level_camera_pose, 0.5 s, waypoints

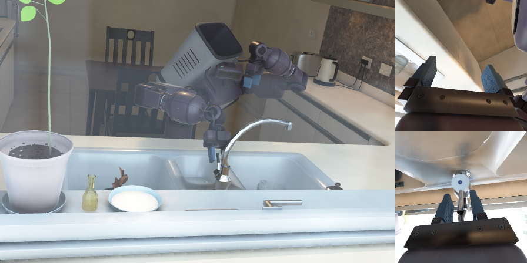R 172 656 1504, 15 74 -66, 96 5 27, 36. L 343 508 2147, 0 100 0, 50 0 87, 94. Camera 919, 5 35 94, 99 -14 0
R543664626515574434596505527036 L586627787500600500550500587094

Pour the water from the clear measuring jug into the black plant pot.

R547658637513579440596503526056
